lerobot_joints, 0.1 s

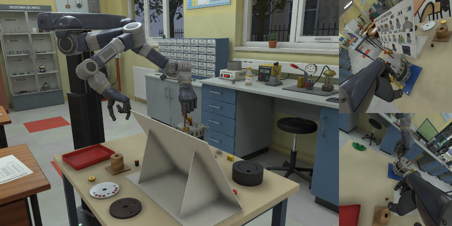R joints -21 94 114 112 -60 -94 -140, 402 -268 1023, 0 0 -100, 71 71 0, 23, tips 15 20 124, 15 73 125, 6 44 74, -10 40 66, -21 39 60. L joints 17 57 -69 71 57 -59 -9, 568 -20 986, 0 0 -100, -61 79 0, 22, tips 15 -21 125, 15 -71 125, 7 -44 74, -10 -40 66, -22 -39 59. Torso joints 700. Base. Camera 1171 -1107 1360, -51 81 -28, 85 53 -3
{"right_j1.pos": -21.4, "right_j2.pos": 94.2, "right_j3.pos": 114.1, "right_j4.pos": 111.6, "right_j5.pos": -59.8, "right_j6.pos": -93.8, "right_j7.pos": -139.9, "right_grip.pos": 24, "right_thumb_x.pos": 15.1, "right_thumb_y.pos": 20.2, "right_thumb_z.pos": 124.3, "right_index_x.pos": 14.9, "right_index_y.pos": 72.9, "right_index_z.pos": 125.3, "right_middle_x.pos": 6.5, "right_middle_y.pos": 43.8, "right_middle_z.pos": 74.5, "right_ring_x.pos": -10.1, "right_ring_y.pos": 40.2, "right_ring_z.pos": 65.7, "right_little_x.pos": -21.5, "right_little_y.pos": 38.8, "right_little_z.pos": 59.7, "left_j1.pos": 17.3, "left_j2.pos": 56.7, "left_j3.pos": -69.0, "left_j4.pos": 71.1, "left_j5.pos": 56.6, "left_j6.pos": -59.2, "left_j7.pos": -8.5, "left_grip.pos": 23, "left_thumb_x.pos": 14.8, "left_thumb_y.pos": -20.6, "left_thumb_z.pos": 124.8, "left_index_x.pos": 15.3, "left_index_y.pos": -71.1, "left_index_z.pos": 124.9, "left_middle_x.pos": 6.5, "left_middle_y.pos": -43.7, "left_middle_z.pos": 73.8, "left_ring_x.pos": -9.7, "left_ring_y.pos": -40.3, "left_ring_z.pos": 65.8, "left_little_x.pos": -21.6, "left_little_y.pos": -39.5, "left_little_z.pos": 59.2, "t1.pos": 700.3, "forward.pos": 0.0, "left.pos": 0.0, "turn_left.pos": 0.0}

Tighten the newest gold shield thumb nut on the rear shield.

{"right_j1.pos": -21.4, "right_j2.pos": 94.2, "right_j3.pos": 114.1, "right_j4.pos": 111.6, "right_j5.pos": -59.8, "right_j6.pos": -93.8, "right_j7.pos": -139.9, "right_grip.pos": 24, "right_thumb_x.pos": 15.2, "right_thumb_y.pos": 20.1, "right_thumb_z.pos": 124.3, "right_index_x.pos": 14.9, "right_index_y.pos": 72.5, "right_index_z.pos": 125.4, "right_middle_x.pos": 6.4, "right_middle_y.pos": 43.8, "right_middle_z.pos": 74.2, "right_ring_x.pos": -10.1, "right_ring_y.pos": 40.2, "right_ring_z.pos": 65.8, "right_little_x.pos": -21.2, "right_little_y.pos": 38.8, "right_little_z.pos": 59.7, "left_j1.pos": 17.3, "left_j2.pos": 56.7, "left_j3.pos": -68.9, "left_j4.pos": 71.1, "left_j5.pos": 56.6, "left_j6.pos": -59.3, "left_j7.pos": -8.6, "left_grip.pos": 24, "left_thumb_x.pos": 14.8, "left_thumb_y.pos": -20.8, "left_thumb_z.pos": 124.8, "left_index_x.pos": 15.2, "left_index_y.pos": -72.4, "left_index_z.pos": 124.9, "left_middle_x.pos": 6.5, "left_middle_y.pos": -43.6, "left_middle_z.pos": 73.1, "left_ring_x.pos": -9.7, "left_ring_y.pos": -40.3, "left_ring_z.pos": 65.9, "left_little_x.pos": -21.4, "left_little_y.pos": -39.4, "left_little_z.pos": 58.9, "t1.pos": 700.2, "forward.pos": 0.0, "left.pos": -0.1, "turn_left.pos": 0.0}
